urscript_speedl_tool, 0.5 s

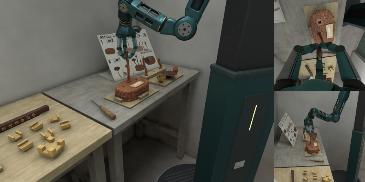R -52 239 936, 2 100 -9, 25 -9 -96, 8, tips 0 -11 151, 11 7 152, -12 7 152. Base. Camera 443, -1 42 91, 100 1 0

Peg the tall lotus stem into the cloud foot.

speedl(in_tool([0.001, -0.001, 0.012, 0.00, 0.00, 0.00]), a=5)
rq_move(255)
set_thumb([0.000, 0.000, 0.000])
set_index([0.000, 0.000, 0.000])
set_middle([0.000, 0.000, 0.000])
set_base([0.000, 0.000, 0.000])
